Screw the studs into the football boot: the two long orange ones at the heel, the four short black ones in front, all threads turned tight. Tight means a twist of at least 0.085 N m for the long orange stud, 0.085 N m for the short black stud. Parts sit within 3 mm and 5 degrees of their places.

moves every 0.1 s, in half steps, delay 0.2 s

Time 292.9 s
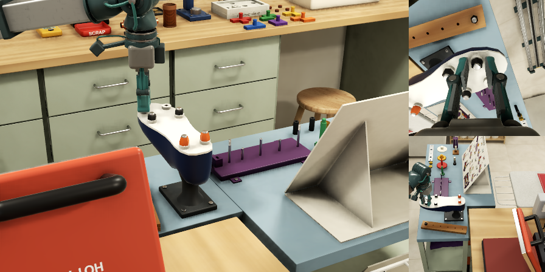C526 R464627550500600500488500599026e440575555

R500500500500358500500
R500500500500350500500
R500500500500346500500
R500500500500344500500
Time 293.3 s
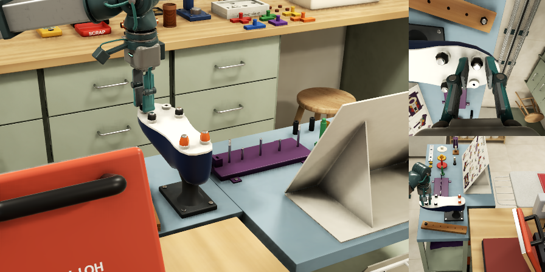C526 R464627550500600500428500569026e440575555

R500500500500344500500
R500500500500344500500
R500500500500344500500
R500500500500344500500
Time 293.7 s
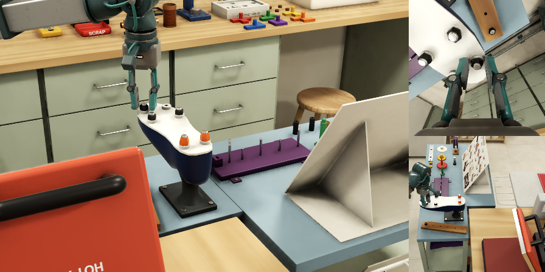C526 R464627550500600500400500493026e440575555

R500500500500344500500
R500500500498344500500
R500500500498344500500
R500500500498344500500
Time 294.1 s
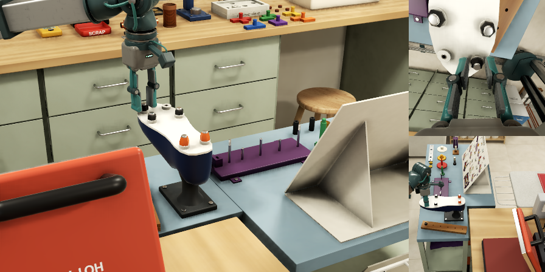C526 R464627550500600500438500421026e440575555

R500500500500344500500
R500500500500344502500
R500500500500344502500
R500500500500346500500
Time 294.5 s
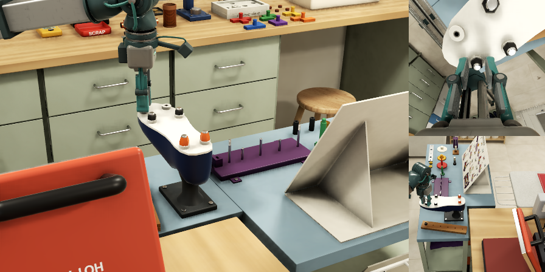C526 R464627550500600500517500401026e440575555

R500500500500346500500
R500500500500346500500
R500500500500344500500
R500500500500344500500
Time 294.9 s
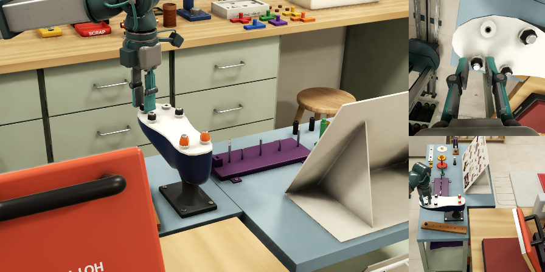C526 R464627550500600500584500445026e440575555

R500500500500344500500
R500500500500352500500
R500500500500390500500
hold
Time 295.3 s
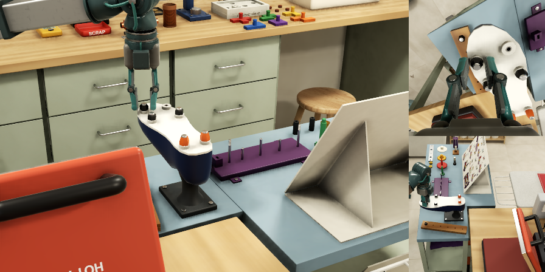C526 R464627550500600500597500525026e440575555

R500500500500472500500
hold
hold
hold
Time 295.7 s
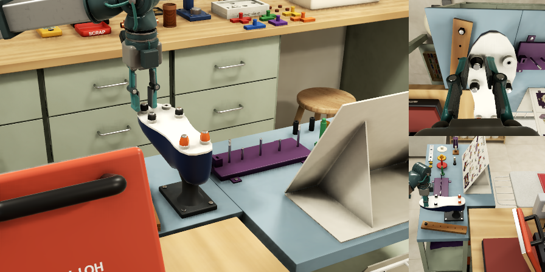C526 R464627550500600500586500551026e441575555

R500500500500500500474
hold
hold
hold
hold
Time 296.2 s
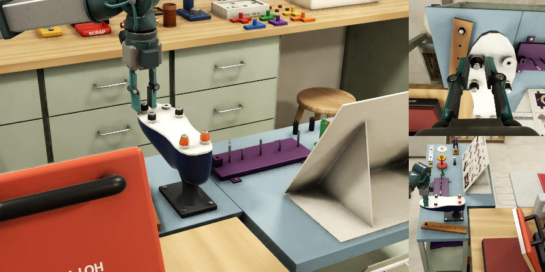C526 R464627550500600500586500551016e440575555

hold
R500500500500506500500
R500500500500528500500
R500500500500556500500
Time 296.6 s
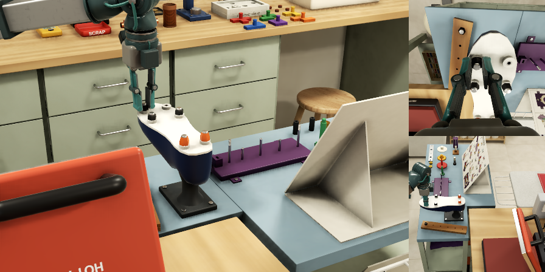C526 R464627550500600500586500551015e440575555

R500500500500592500500
R500500500500620500500
R500500500500638500500
R500500500500646500500
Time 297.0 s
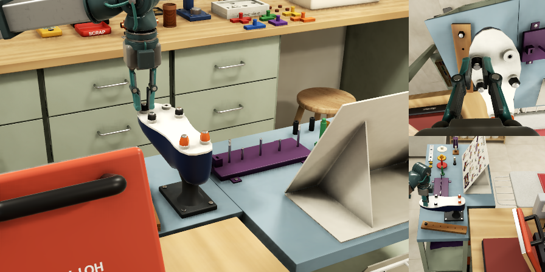C526 R464627550500600500599500514015e440575555

R500500500500648500500
R500500500500648500500
R500500500500648500500
R500500500500648500500
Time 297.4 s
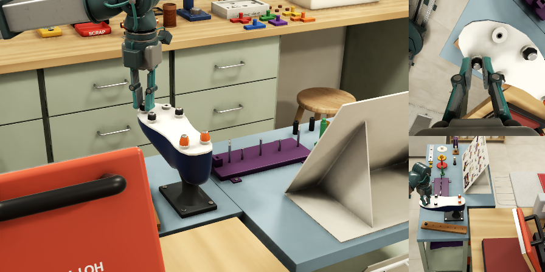C526 R464627550500600500580500440015e440575555

R500500500500650500500
R500500500500650500500
R500500500500650500500
R500500500500648500500
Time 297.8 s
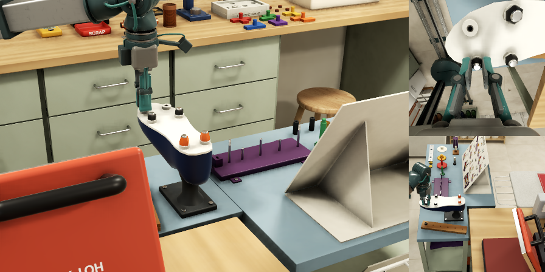C526 R464627550500600500513500401015e440575555

R500500500500648500500
R500500500500648500500
R500500500500650500500
R500500500500650500500
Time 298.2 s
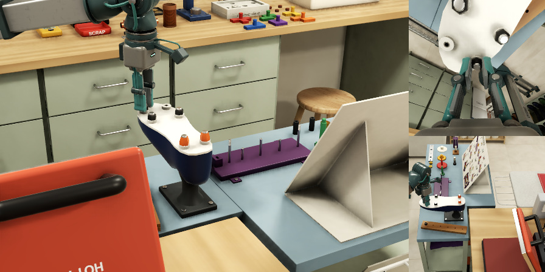C526 R464627550500600500439500421015e440575555

R500500500500650500500
R500500500500646500500
R500500500500634500500
R500500500500616500500
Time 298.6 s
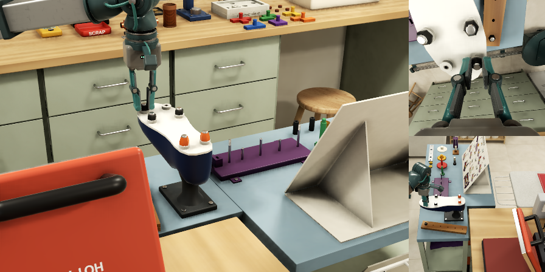C526 R464627550500600500401500489015e440575555

R500500500500594500500
R500500500500572500500
R500500500500552500500
R500500500500536500500
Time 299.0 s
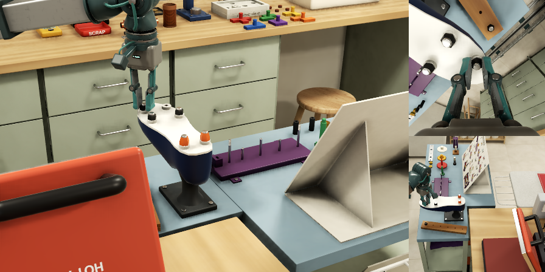C526 R464627550500600500410500543015e440575555

hold
hold
hold
hold
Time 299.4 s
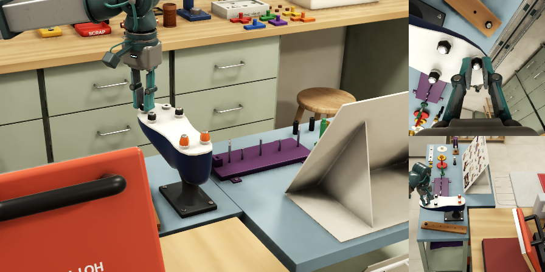C526 R464627550500600500417500556015e440575555

R500500500500502500500
hold
hold
R500500500500502500510
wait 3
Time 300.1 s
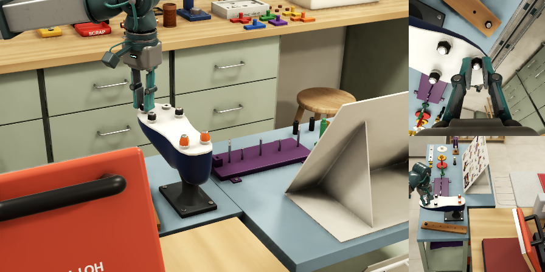C526 R464627550500600500418500557019e441575555

R500498500498498500500
R500494500498486500500
R500488500496468502500
R500474500492436504500
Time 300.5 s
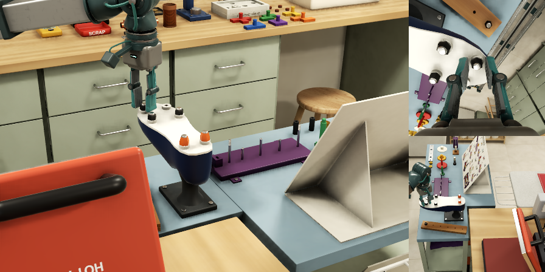C526 R464627550500600500418500557026e440575556

R500462502488406504500
R496448502484382503500
R490442502482366501500
R476448499482360499500
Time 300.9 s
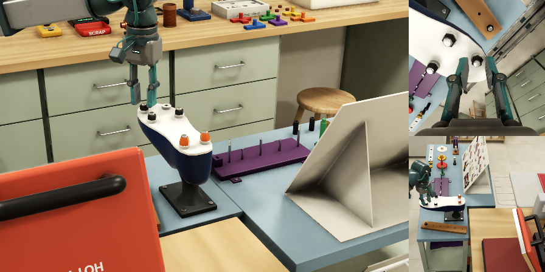C526 R464623550499600495403501526026e441571558

R464464497482356495500
R456490495484356491500
R456514495484354489500
R464544495486354486500
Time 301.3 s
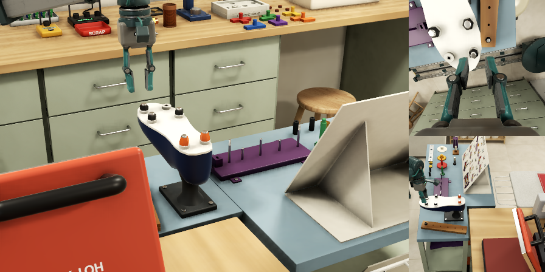C526 R461616550507599488411501454026e431566562

R472566495491356484500
R482586495495362482500
R488600494497374484500
R494610496498400486500
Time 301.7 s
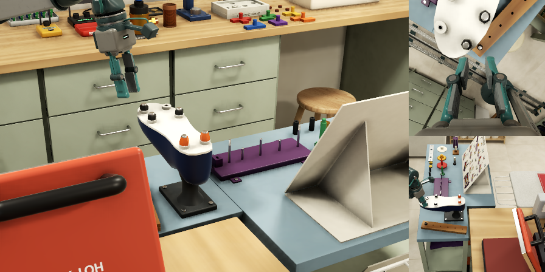C526 R455622549522597493469501405026e418575558

R498612496498430490500
R498612498500460494500
R498606500
R498586500
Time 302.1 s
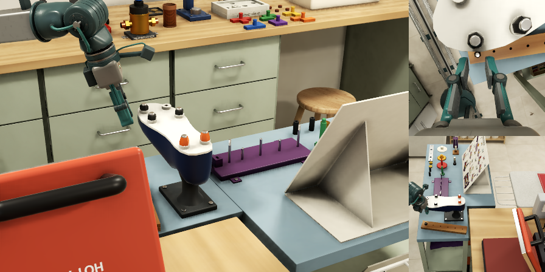C526 R454639548529595506521500402026e414590552

R500562500
R500534500
hold
R500506500
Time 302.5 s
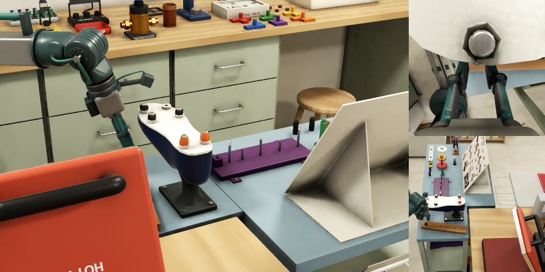C526 R454652548530595508526500404026e413600551

hold
hold
R500506500
R500512500
R500526500500498500500
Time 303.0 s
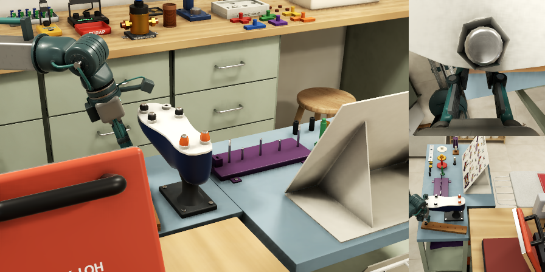C526 R454653548530595508526500404026e413601551

R500536500
R500536500
R500530500
R500518500
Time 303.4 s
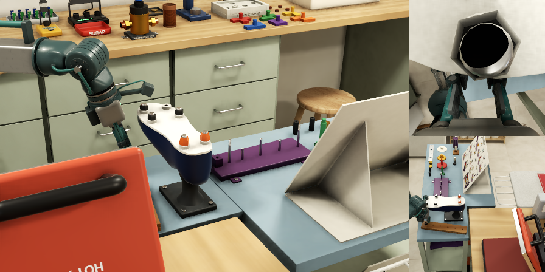C526 R454657548530595508527500404026e413605551

hold
hold
hold
hold
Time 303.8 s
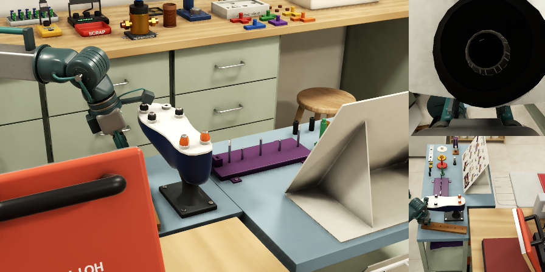C526 R454660548530595508527500404026e413607551

R500500500500500500474
hold
hold
hold
hold
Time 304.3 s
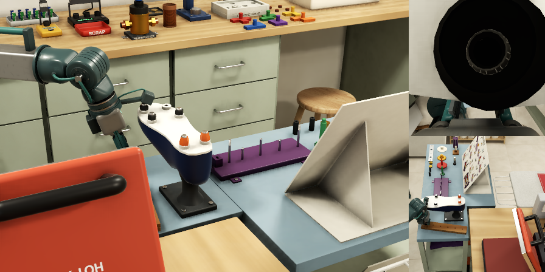C526 R454660548530595508527500404016e413607551

hold
R500496500
R500486500
R498470500
R498450500
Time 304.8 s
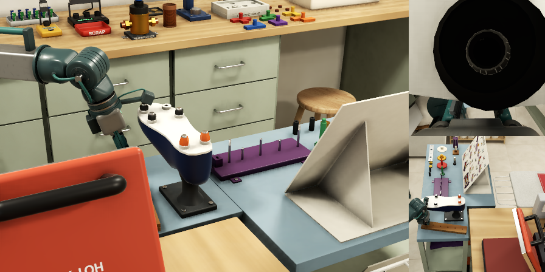C526 R454660548530595508527500404015e413607551

R496424498500498500500
R494398498500494500500
R490376496500476500500
R488360496500450500500
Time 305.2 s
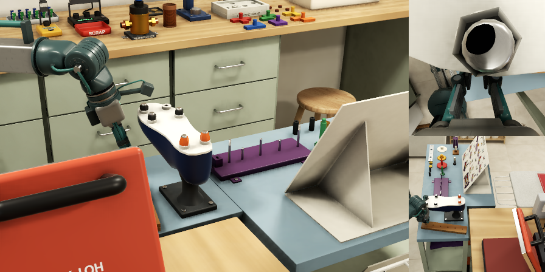C526 R454652548530595508527500404015e413598551

R492358496500424500500
R502366498500404500500
R518384505500392502500
R540406511502384502500
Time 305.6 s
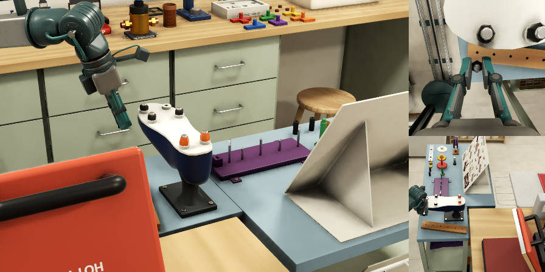C526 R452631547527595515551499414015e415580546

R567432522502382502500
R595460533502382500500
R607486540502382500500
R603510539500384500500
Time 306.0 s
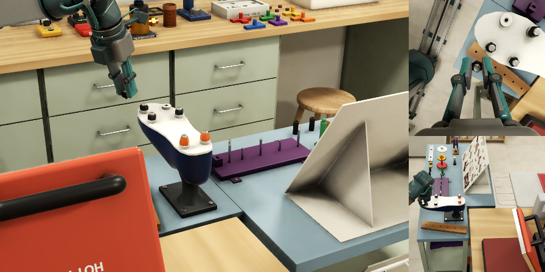C526 R458617549512595528591500459015e432568542

R583524533500396500500
R553532520500418500500
R528526511502444498500
hold
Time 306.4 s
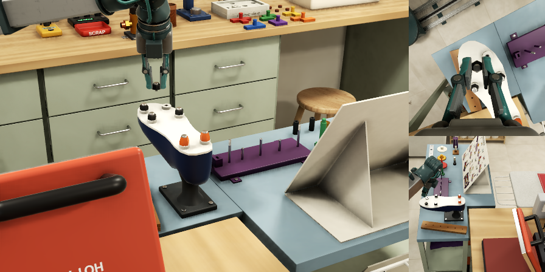C526 R474618555494595530598501518015e455569545

hold
R500502500500496500500
hold
hold
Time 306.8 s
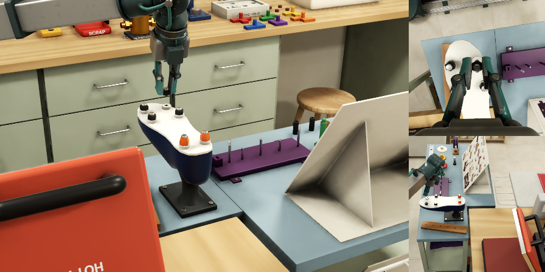C526 R476620556489595529594500535015e458571546

R500502500
R500506500
R500510498
R500514498
R500516498
